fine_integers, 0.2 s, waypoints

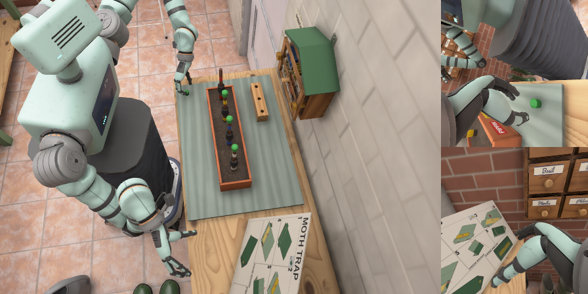R 429 -411 1044, 75 -2 -66, -4 -100 -2, 81, tips 13 -10 103, 18 89 104, 3 90 105. L 302 238 865, 26 -7 -96, 39 92 4, 36, tips 13 -15 105, 20 -64 106, 6 -64 105. Base. Camera 531 -505 1857, -6 44 -90, 99 10 -2
42932,-41124,104450,-28608,707,-12880,8060,1260,-1035,10330,1784,8899,10428,338,8963,10528,30176,23773,86536,5806,28150,-216,3614,1275,-1485,10463,1969,-6364,10553,564,-6353,10523,0,0,0

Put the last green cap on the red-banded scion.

42941,-41145,104439,-28600,722,-12870,8060,1258,-1031,10331,1784,8896,10429,337,8961,10529,29396,24373,85158,5913,27993,-185,3620,1294,-1508,10467,2004,-6320,10573,539,-6295,10561,-1,-16,-1
